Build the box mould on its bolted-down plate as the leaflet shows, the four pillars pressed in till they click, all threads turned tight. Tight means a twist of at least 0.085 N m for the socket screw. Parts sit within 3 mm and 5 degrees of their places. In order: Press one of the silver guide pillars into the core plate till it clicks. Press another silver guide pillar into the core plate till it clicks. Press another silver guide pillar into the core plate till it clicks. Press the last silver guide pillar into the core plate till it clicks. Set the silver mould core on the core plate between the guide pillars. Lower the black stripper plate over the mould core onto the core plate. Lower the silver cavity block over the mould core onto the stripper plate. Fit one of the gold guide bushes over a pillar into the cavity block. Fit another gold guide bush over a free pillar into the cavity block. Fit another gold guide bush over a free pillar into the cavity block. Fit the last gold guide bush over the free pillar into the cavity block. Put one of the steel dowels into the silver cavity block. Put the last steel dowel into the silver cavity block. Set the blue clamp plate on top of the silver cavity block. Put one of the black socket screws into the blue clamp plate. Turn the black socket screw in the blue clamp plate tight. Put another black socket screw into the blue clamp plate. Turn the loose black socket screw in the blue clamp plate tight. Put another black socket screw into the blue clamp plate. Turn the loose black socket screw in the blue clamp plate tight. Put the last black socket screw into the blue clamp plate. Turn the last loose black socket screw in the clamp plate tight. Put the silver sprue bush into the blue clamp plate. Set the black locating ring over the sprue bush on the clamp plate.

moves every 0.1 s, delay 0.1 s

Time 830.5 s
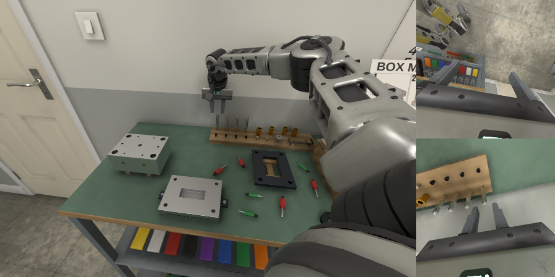C537 R511589411504596529401500511030e554525340 L407562243500600500400500509110e394514172 E460536

R500525500
R500522500
R500514500
R500505500
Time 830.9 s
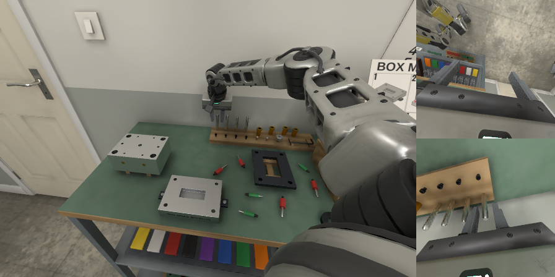C537 R511598411504596529401500511030e553530341 L407562243500600500400500509110e394514172 E460536

R500501500
Re502504500
R500500500500500500470
hold
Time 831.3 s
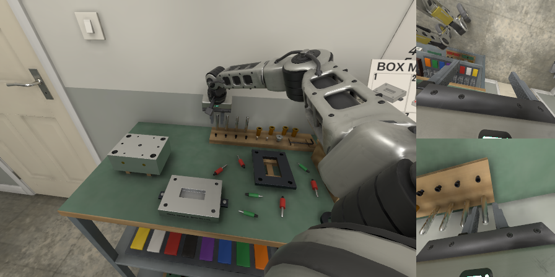C537 R511601411503595530401500511030e554531341 L407562243500600500400500509110e394514172 E460536

hold
hold
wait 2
R499492500
R499485500
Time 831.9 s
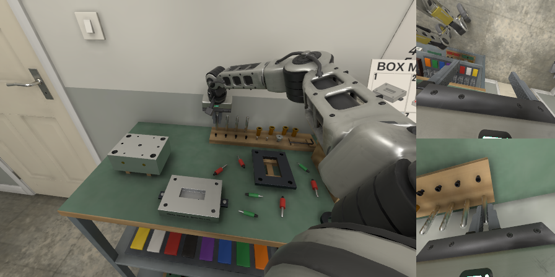C537 R511600411504595530401500511011e554531341 L407562243500600500400500509110e394514172 E460536

R499486500
R499491499500499501500
R497485493500493500500
R492477484500487500500
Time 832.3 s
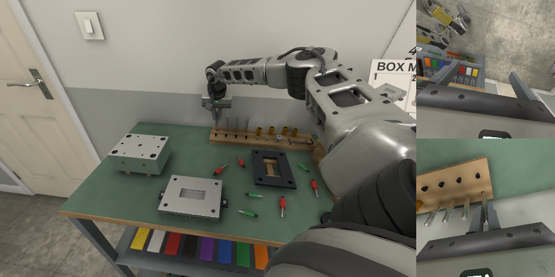C537 R511596411503596529401500510011e555529340 L407562243500600500400500509110e394514172 E460536

R485481470500483500500
R479493457500482500500
R475500451500482500500
R475500450499482500500
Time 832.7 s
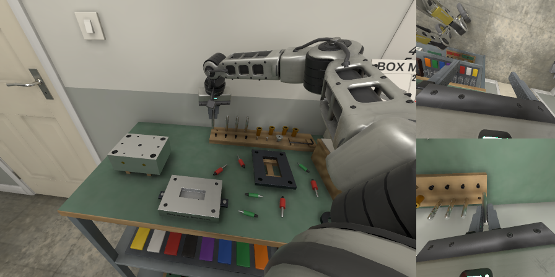C537 R505589399496595530401500487011e563526338 L407562243500600500400500509110e394514172 E460536

R475500450499481500500e509495496
R475501450499481500500e506495497
R475502450499482500500e501496499
R475501450499482500500e498497500
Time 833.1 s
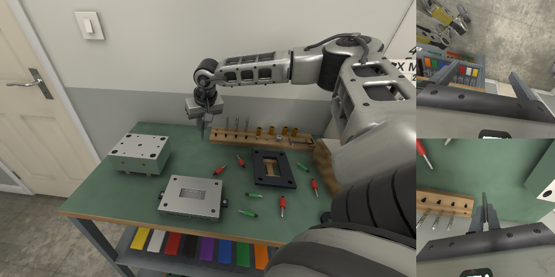C537 R496589380489595528407500464011e567524337 L407562243500600500400500509110e394514172 E460536

R475501450500482500500e494496501
R475501451500482500500e491496502
R475501451499482500500e487495503
R476502452499482500500e484494503
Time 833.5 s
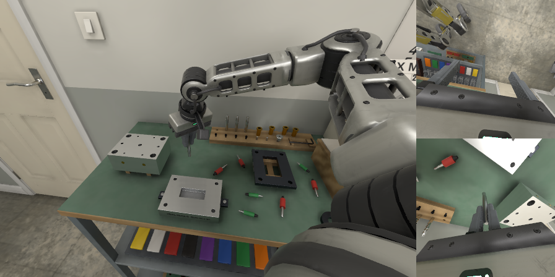C537 R484589356482595524422501438011e565522337 L407562243500600500400500509110e394514172 E460536

R481506461500484500500
R487510473500487500500
R494508486499492501500
hold
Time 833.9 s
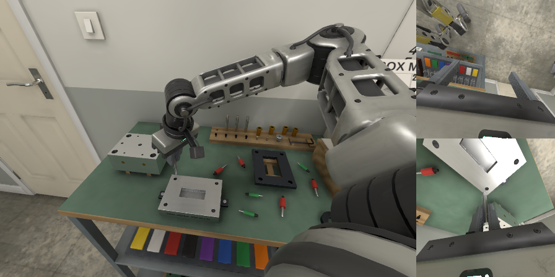C537 R477592339477595519438501421011e559521338 L407562243500600500400500509110e394514172 E460536

hold
R500500500
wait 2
R500501500
R499503500
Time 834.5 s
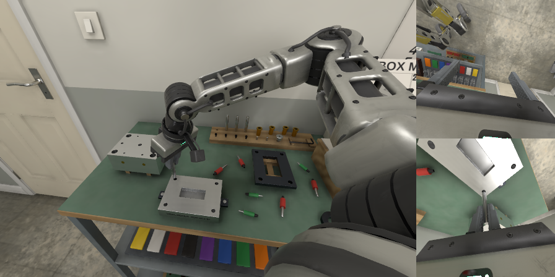C537 R476592338476595518440500420011e559521338 L407562243500600500400500509110e394514172 E460536

R499504499
R500504500
R501505500
R500505500
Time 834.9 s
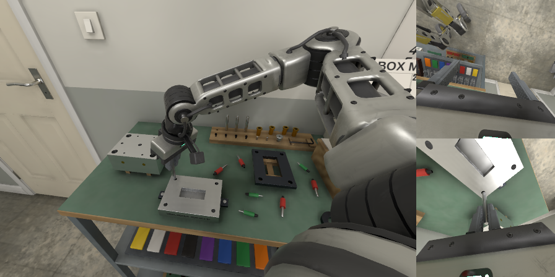C537 R476594338476595517440500420011e558522339 L407562243500600500400500509110e394514172 E460536

R500505500
R500505500500500499500
hold
hold
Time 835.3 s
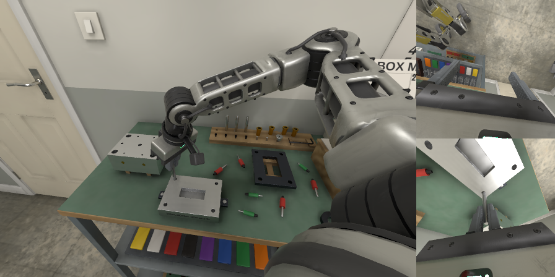C537 R476594338476595518440500420011e558522339 L407562243500600500400500509110e394514172 E460536

R500503500
R500500500
R500497500
R500495500
hold
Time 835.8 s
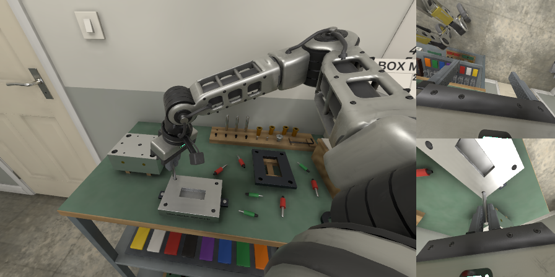C537 R476594338476596518440500420011e558522339 L407562243500600500400500509110e394514172 E460536

R500498500
hold
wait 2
R500500501
R500501501
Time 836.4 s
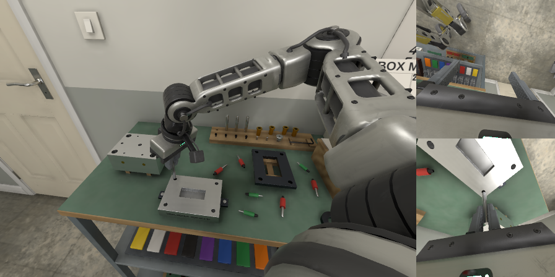C537 R476593338476595518440500420011e558522339 L407562243500600500400500509110e394514172 E460536

R500503500
R500504500
R500505500
R500506500
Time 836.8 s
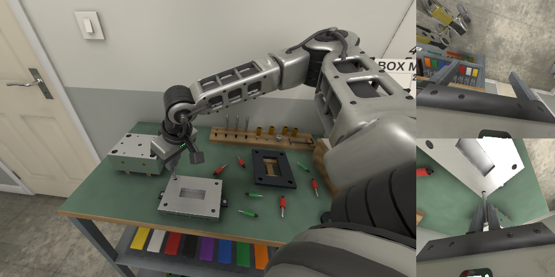C537 R476594338476595518440500420011e558522339 L407562243500600500400500509110e394514172 E460536

hold
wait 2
R500502500
R500499500
R500497500
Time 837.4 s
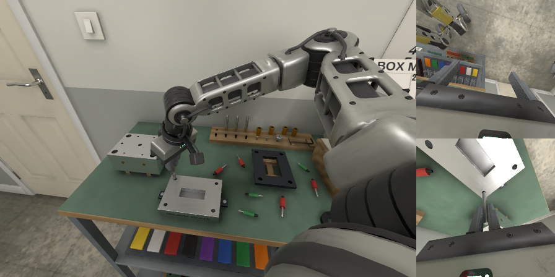C537 R476594338476595518440500420011e558522339 L407562243500600500400500509110e394514172 E460536

R500495500
R500496500
R500498500
hold
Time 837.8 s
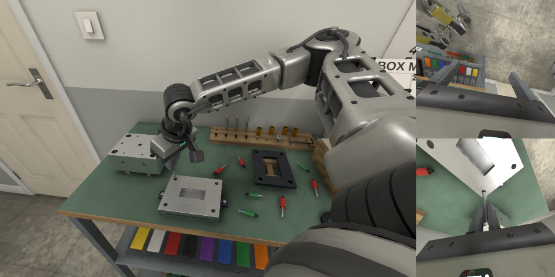C537 R476593338476595518440500420011e558522339 L407562243500600500400500509110e394514172 E460536

R500499500
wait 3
R501501499
R502502499
R501503499
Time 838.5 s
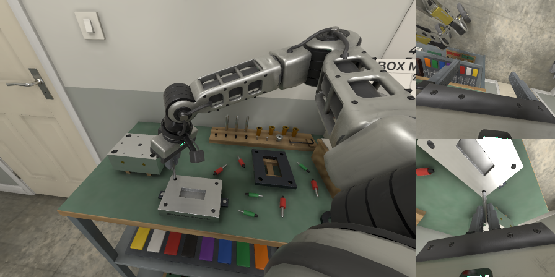C537 R476593338476595518440500420011e558522339 L407562243500600500400500509110e394514172 E460536

R500504500
R500505500
R500506500
hold
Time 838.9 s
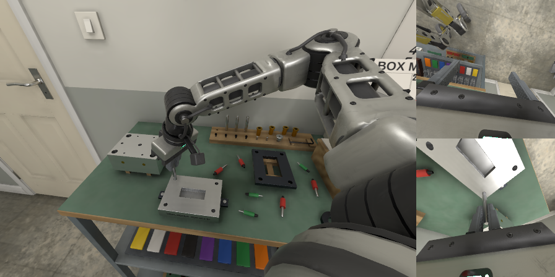C537 R476595338476595518440500420011e558523339 L407562243500600500400500509110e394514172 E460536

hold
hold
R500505500
R500509500
R500510500
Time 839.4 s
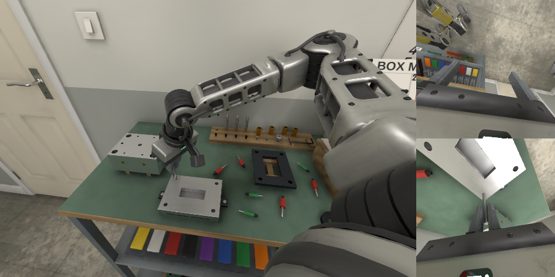C537 R476596338476595518440500420011e558523339 L407562243500600500400500509110e394514172 E460536

R500509500
R500510500
R500511500
R500513500
